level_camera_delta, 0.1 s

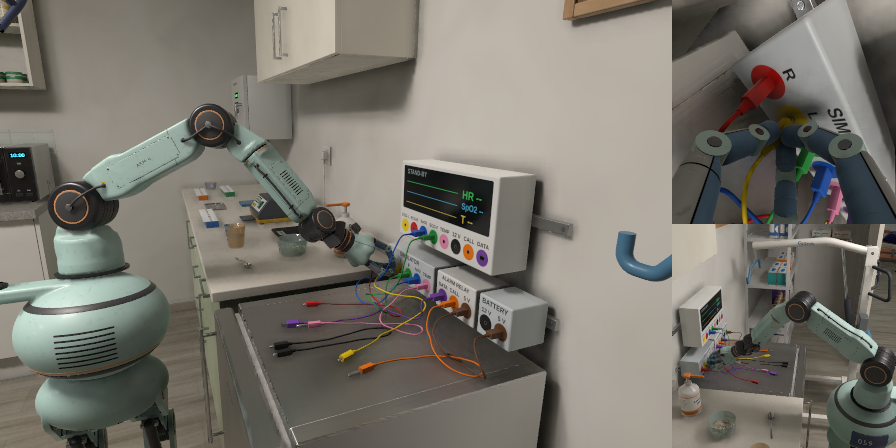R 149 399 1104, 79 55 27, 55 -42 -72, 5, tips 0 -12 147, 5 3 144, -10 8 146. Base. Camera 483, 0 24 97, 100 0 0

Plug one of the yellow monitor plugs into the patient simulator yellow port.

R500500500500500500501t500499500i500500500m499500500
